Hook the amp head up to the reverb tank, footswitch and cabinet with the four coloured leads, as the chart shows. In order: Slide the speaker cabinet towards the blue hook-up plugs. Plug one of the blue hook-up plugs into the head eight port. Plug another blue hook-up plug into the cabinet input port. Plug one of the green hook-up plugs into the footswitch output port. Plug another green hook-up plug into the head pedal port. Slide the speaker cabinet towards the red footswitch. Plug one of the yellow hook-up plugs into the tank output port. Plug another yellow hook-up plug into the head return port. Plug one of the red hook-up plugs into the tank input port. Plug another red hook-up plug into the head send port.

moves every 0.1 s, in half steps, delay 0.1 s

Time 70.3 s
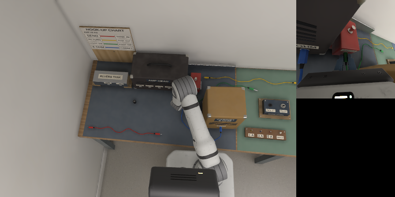C569 R533890400550565557582443492013e510760353

R500500494
hold
hold
R500498498
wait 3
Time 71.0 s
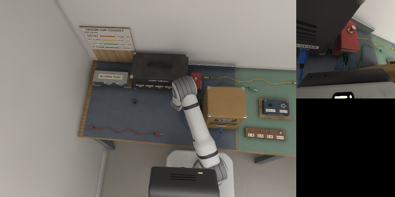C569 R533890400550565557582444492013e510759353

R500500500
hold
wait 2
R500500500500500500518
hold
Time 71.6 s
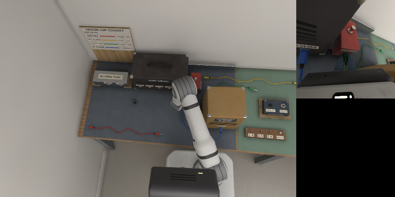C569 R533890400550565557582443492013e510760353

hold
hold
hold
hold
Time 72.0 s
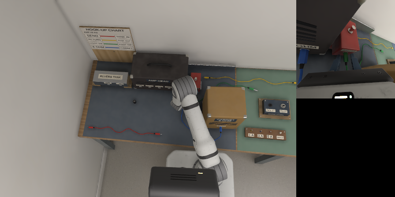C569 R533890400550565557582443492031e510760353

R496494496
R483480477
R471456461502504500500
R470418453508518504500
R477388459516534509500
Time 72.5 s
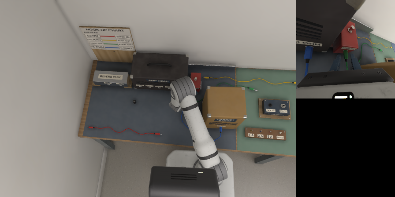C569 R530886396551565557582444491031e507756350

R493370478524548513500
R508370500528558513500
R527384527527564515500
R540406548527564515500
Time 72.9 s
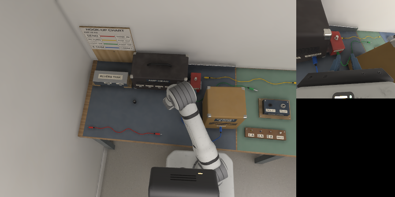C569 R528862391561561550579453460031e507738336

R558436566525564515500
R571464577524566513500
R591494575522566513500
R606518566520564511500
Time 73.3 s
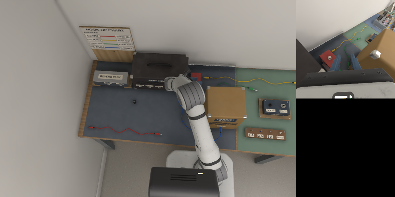C569 R538848403573562530556471422031e515735336

R618538548518562511500
R623550535516558509500
R625560521514552509500
R624564509512546508500
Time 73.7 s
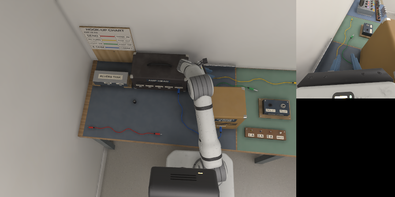C569 R561854414576565504519485403031e528747349

R624568501512544506500
R622570496510542506500
R622572490510540506500
R619570488512538506500
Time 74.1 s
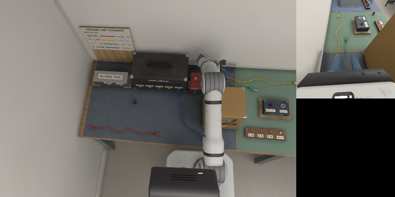C569 R585868415571569486488492401031e543760358

R613566484512536506500
R603560486510532504500
R580548489508524504500
R556534492506516502500
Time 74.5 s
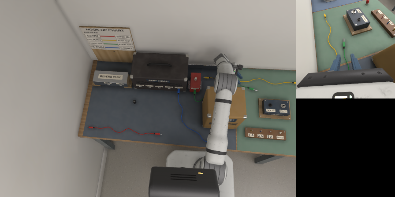C569 R608881412562574474463498407031e560773362

R528516495504508500500
hold
hold
hold
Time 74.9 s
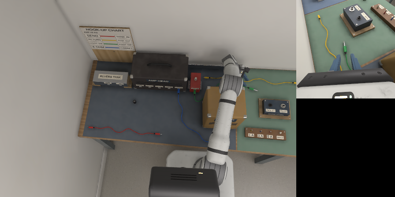C569 R615886411559575471456500410031e565778362

hold
R516516493500498500500
R535534485500496500500
R547550478500494500500
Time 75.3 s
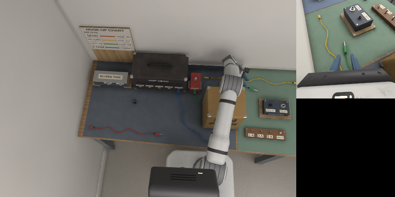C569 R617888411560575472457500410031e565778362

R547552478500494500500
R533542483
R522532489
R512522496
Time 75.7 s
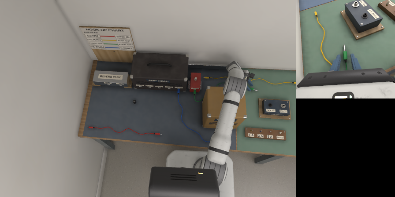C569 R625897407560575473460500408031e571784362

R508520494500500500468
R506512498
hold
hold
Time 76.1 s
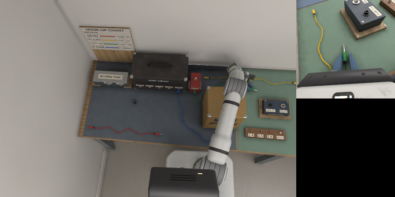C569 R626900406560575473459500409017e572787362

hold
hold
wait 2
R502476500
R498444500
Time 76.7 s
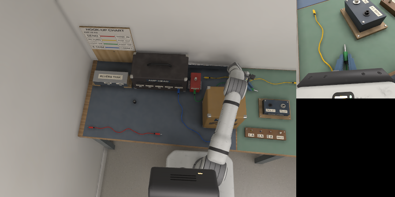C569 R626900406560575473460500409013e572787362

R482402501500496500500
R458380500496492500500
R442368506494490500500
R434372506494488500500
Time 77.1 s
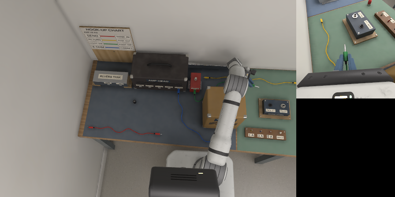C569 R622881407562575475463499407013e569773359

R432374502494486500500
R430374499494484498500
R426374493496482498500
R422380489496480498500
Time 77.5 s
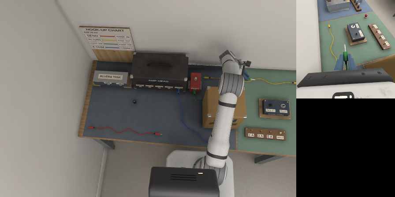C569 R608855407565573479473496404013e559753352

R419384477498476498500
R415392467498472498500
R410400457498470496500
R404412448498470496500
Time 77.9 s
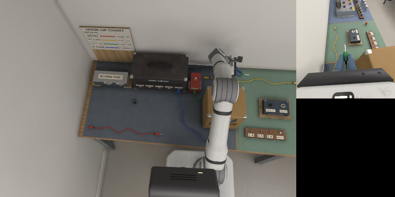C569 R592833402569572490491495401013e548733338

R396424444498468496500
R390434440500466496500
R386446438500466498500
R382456436500466498500
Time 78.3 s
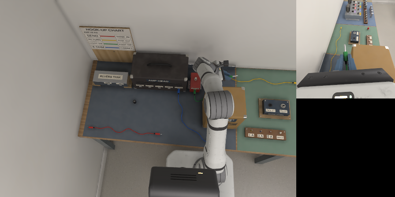C569 R571818390571570506514495401013e537718319

R378470435500464498500
R374482433500462498500
R374500433498462498500
R374518435498462500500
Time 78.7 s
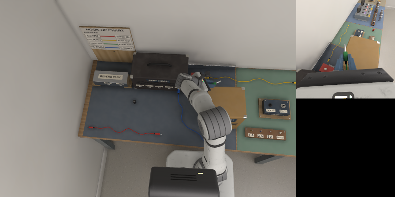C569 R547812377569568525538495408013e531710300

R376538439496462500500
R376554441496462500500
R378568447494462500500
R382578454494462500500
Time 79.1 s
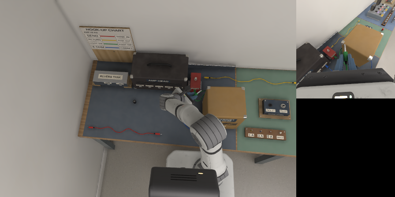C569 R523820364561568541561493421013e525709292

R387590464494462500500
R391600472494462500500
R396610488492460500500
R402618502492460500500
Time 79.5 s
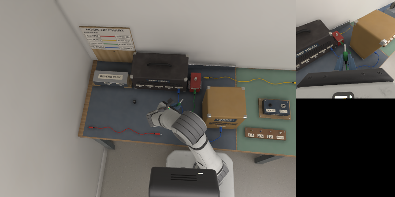C569 R502837357550569553579489440013e509714297

R411624517490462500500
R419626531492464500500
R428624549492464500500
R440620566494466500500
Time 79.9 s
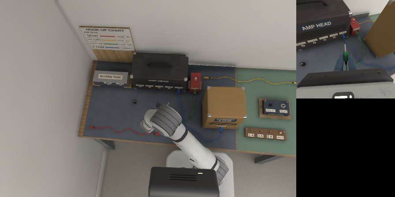C569 R485861361536571560591485462013e489728308

R451612586494468502500
R462602599496472502500
R474588605496476502500
R482572599498480502500
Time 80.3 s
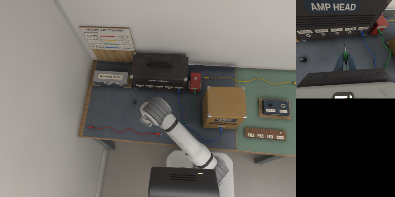C569 R475881378524574563597484482013e480746323

R491544584500488502500
R500522564500494502500
R503506538
hold
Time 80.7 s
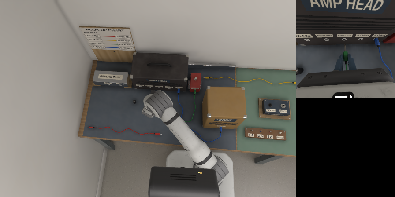C569 R473889393518574564598485490013e482756334

hold
hold
R500502502
R502502508
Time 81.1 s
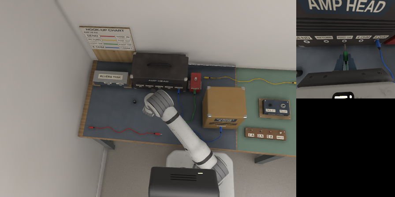C569 R474889394518574564598485490013e483757335

R502500512
R502500512
R502500512502498500500
R502500512
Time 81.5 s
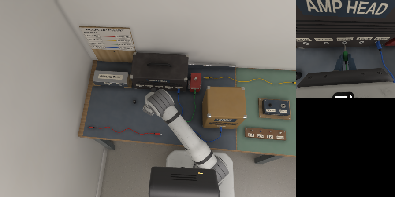C569 R474890396518574564598485490013e483757336

R502498512
R502498512
R502500512
R501500514
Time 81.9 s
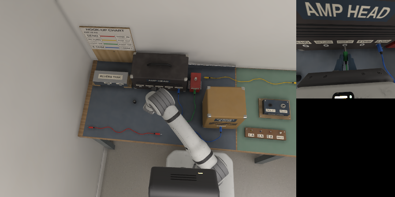C569 R474889398517574565598485491013e484758337

R501500514
R502500512
R502500512
R503500516
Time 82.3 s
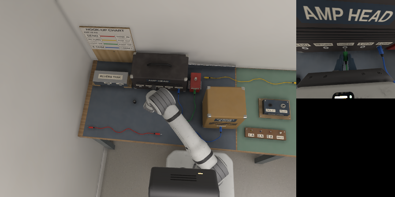C569 R474889400517574565598485491013e485759338

R503500518
R503500516
R503500518
R503500522
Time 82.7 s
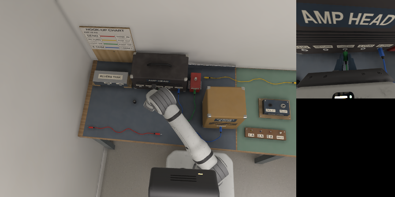C569 R474889402517574564598485491013e486759339

R503500524
R503500524502502500500
R503500524
R505500526
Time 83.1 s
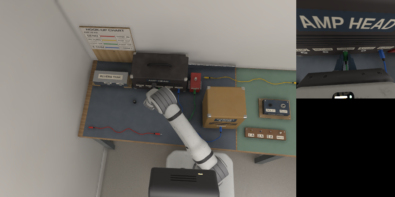C569 R474889404517575564598485491013e486759340

R505500526
R505500528
R500500502502500500500
hold
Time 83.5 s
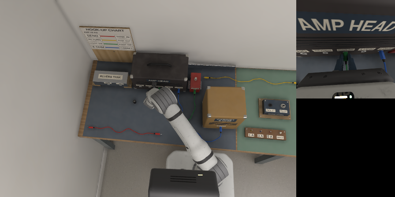C569 R474889405517575563598485491013e487760340

hold
hold
hold
hold
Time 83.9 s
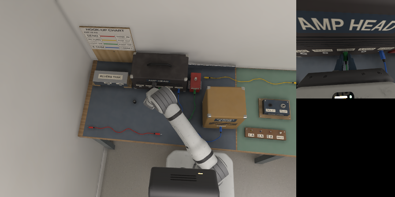C569 R474890405517575564598485491013e487759340

R502500502502500500500
R502500500
hold
hold
R500498500502500500518
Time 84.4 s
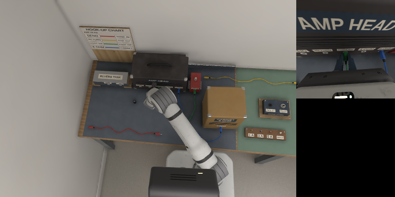C569 R474890405517575564598485491013e487759340

hold
hold
hold
R500500500
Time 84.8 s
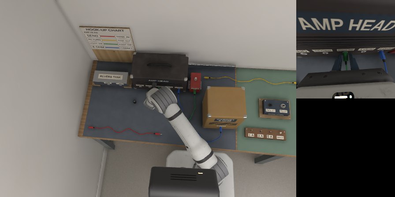C569 R474889405517574565598485491027e487759340

hold
R498490490
R493472474
R499446460498498500540
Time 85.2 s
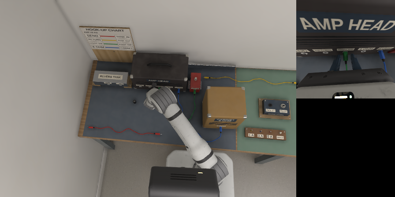C569 R474888404517574565598485491031e486759340

R520422453492492500540
R548408458488486500540
R569404465486480499540
R583406475484476499540
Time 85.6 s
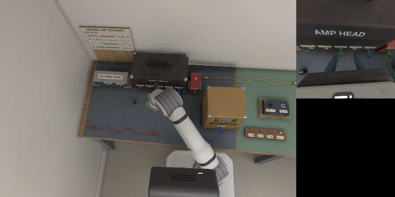C569 R480873395513577562599485498055e492744332

R591410483484474501540
R596414490484472501500
R598418494486472503500
R596424498488472504500
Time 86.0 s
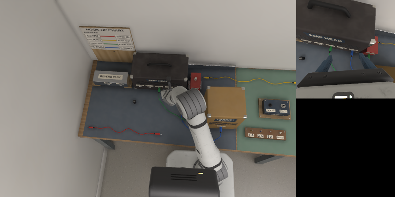C569 R498855392501584554597486518091e513725323

R592436499490474504500
R586446501492476504500
R580452501492478504500
R578456499494478504500
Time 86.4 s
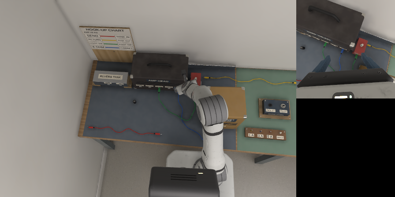C569 R515842392490587548593491536100e531716313

R580458497494478504500
R594456495492476506500
R612450492490472506500
R629450485490468508500
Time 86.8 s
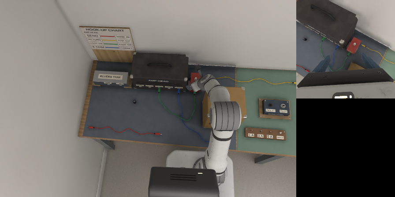C569 R532833392479589540586497551100e541712307

R635452479490468508500
R635462475490468508500
R637470473490466508500
R639480469490466508500
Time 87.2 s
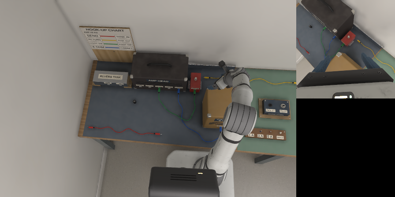C569 R559824388466590528572505569100e553712304

R639488465488466508500
R638500461488466510500
R636512459490464510500
R632534457490462512500
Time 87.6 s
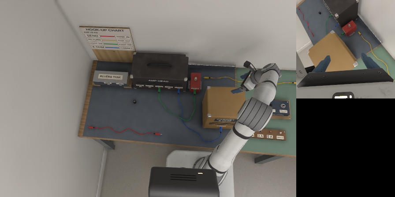C569 R587822381456589512553515583100e567717309

R622556454490462512500
R598586456491464514500
R570612457493468514500
R535630461494472512500
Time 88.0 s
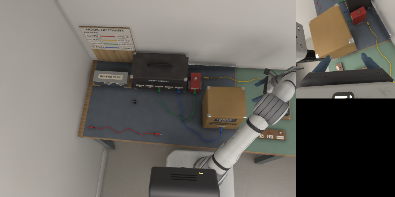C569 R609835372447585495529524593100e586730318

R509640466496478510500
R487642472498482510500
R475642473498484510500
R467634477498486508500
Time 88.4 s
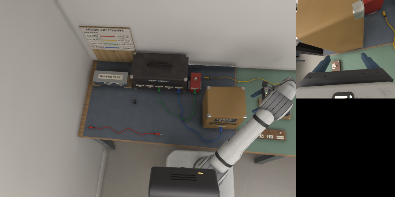C569 R611862366442580484512528595100e599747326

R463626479500490508500
R467602483500492506500
R475576485500494504500
R486542491
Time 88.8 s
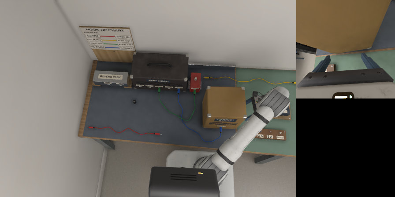C569 R604885362439576479504529595100e604763334

R494518496
hold
hold
R494500500
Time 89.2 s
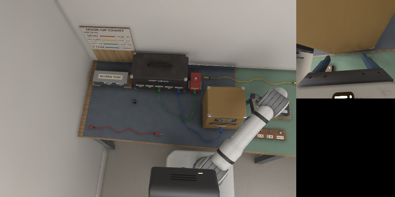C569 R603889361439576478503529596100e605767336

R486498499
R482498501
R484498503
R484500503500498500500
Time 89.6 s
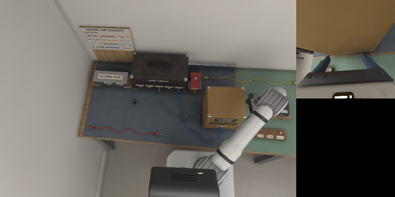C569 R600889361439576478503529596100e604766336

R484498503500496500500
R484498505500496500500
R482498505500494502500
R474500503
